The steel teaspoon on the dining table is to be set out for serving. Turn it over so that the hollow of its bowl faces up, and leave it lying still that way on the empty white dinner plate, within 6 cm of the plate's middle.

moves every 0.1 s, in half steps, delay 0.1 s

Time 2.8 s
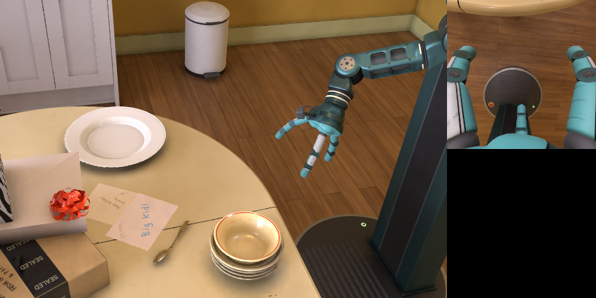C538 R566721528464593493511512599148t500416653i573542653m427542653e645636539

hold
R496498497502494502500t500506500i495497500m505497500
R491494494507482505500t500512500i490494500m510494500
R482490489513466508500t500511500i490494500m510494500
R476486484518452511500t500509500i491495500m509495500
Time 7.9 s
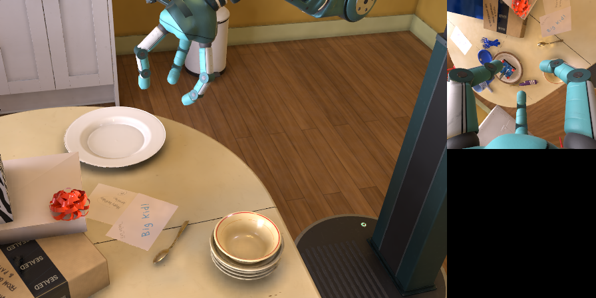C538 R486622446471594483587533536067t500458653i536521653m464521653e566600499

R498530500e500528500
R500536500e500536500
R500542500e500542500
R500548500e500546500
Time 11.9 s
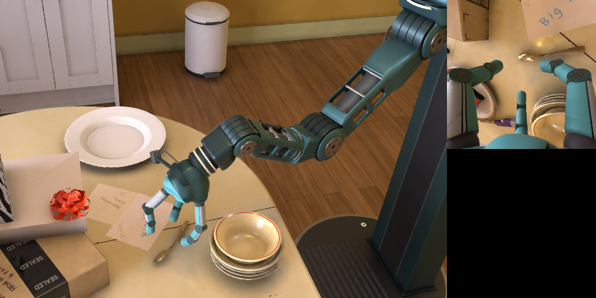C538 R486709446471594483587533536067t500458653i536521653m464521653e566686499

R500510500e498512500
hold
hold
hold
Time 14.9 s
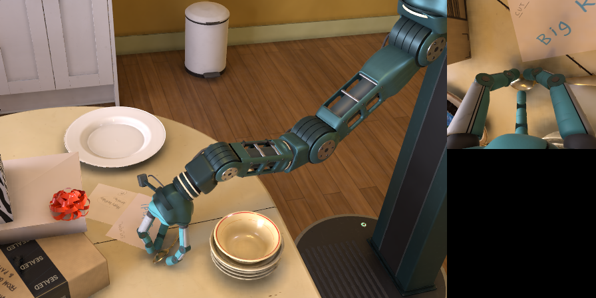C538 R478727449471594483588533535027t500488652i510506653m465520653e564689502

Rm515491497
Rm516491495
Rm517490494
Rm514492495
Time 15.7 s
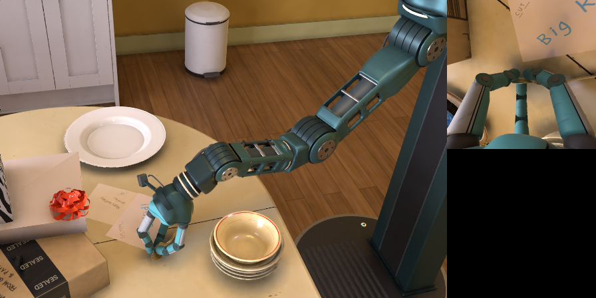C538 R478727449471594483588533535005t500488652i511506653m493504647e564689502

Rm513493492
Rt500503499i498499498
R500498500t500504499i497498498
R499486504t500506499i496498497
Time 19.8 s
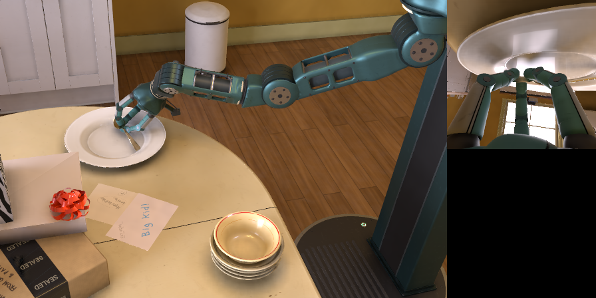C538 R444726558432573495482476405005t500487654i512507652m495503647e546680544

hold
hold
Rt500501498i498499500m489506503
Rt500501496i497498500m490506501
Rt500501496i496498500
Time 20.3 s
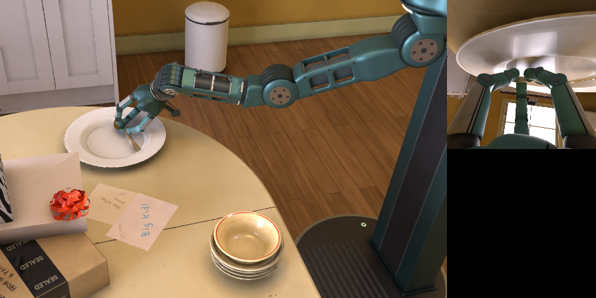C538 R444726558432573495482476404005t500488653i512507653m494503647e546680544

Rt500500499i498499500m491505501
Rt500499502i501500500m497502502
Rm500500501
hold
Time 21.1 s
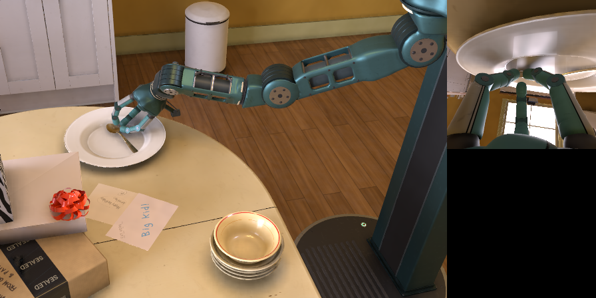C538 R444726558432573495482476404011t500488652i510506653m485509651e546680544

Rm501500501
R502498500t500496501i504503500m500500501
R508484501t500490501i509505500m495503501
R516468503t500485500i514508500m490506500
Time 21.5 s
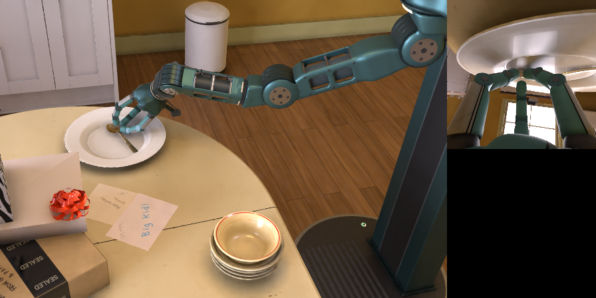C538 R444726558432573495482476404013t500486653i512507653m486508652e546681544

R528452502t500483500i516509500m486508500
R542440501t500482500i516510500m484509500
R556434495t500482500i516509500m484509500
R562430492t500482500i516509500m483510500
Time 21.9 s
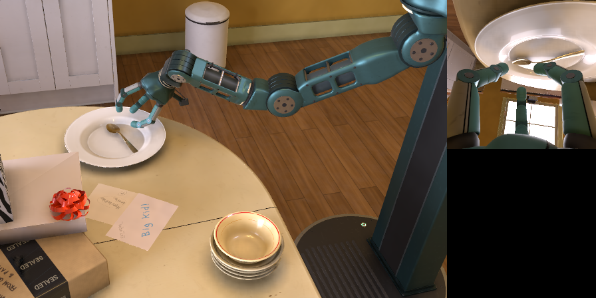C538 R451715558432573495482476405053t500464653i530517653m470517653e549687544

R562434490t500483500i517510500m483510500
R556442491t500483500i517510500m483510500
R546454493t500483500i517510500m484509500
R533466495t500482499i516509499m484509499
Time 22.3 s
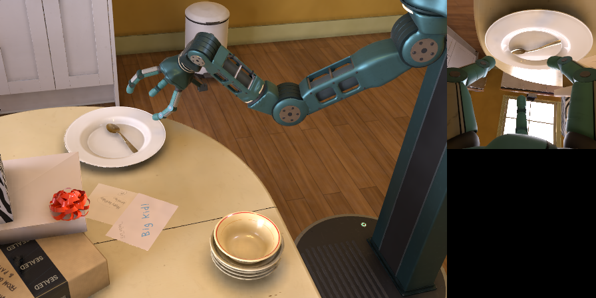C538 R463702556432573495482476404099t500442653i550529653m450529653e553693543

R516480499t500480499i516509499m484509499
Rt500481499i516509499m484509499
Rt500490501
R500502500t500494500m494503500
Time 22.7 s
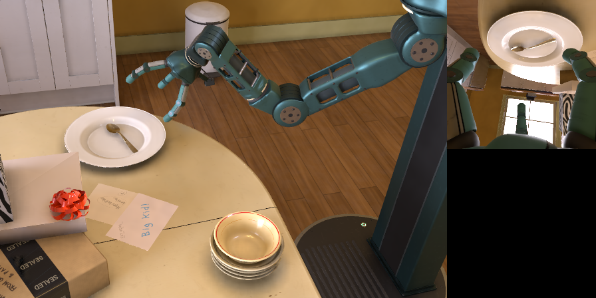C538 R466699556432573495482476404146t500418652i570540652m430540652e554694543

hold
Rt500500499
Rt500501500
hold
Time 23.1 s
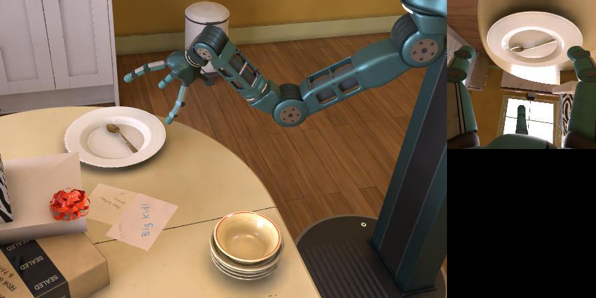C538 R466699556432573495482476404148t500415652i573542652m427542652e554694543

hold
hold
hold
hold
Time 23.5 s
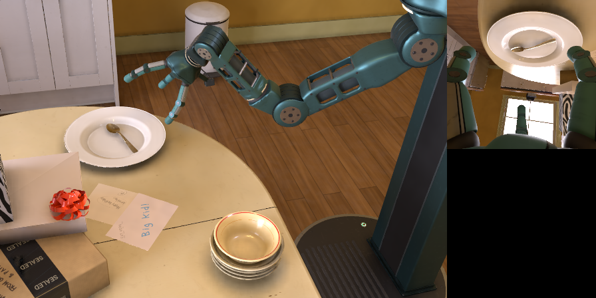C538 R466699556432573495482476404148t500416653i573542652m427542652e554694543

hold
hold
hold
hold
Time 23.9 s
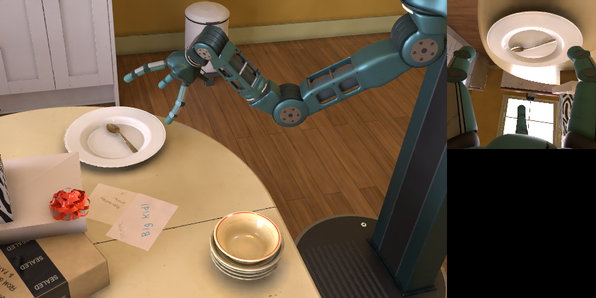C538 R466699556432573495482476404148t500416653i573542652m427542652e554694543

done
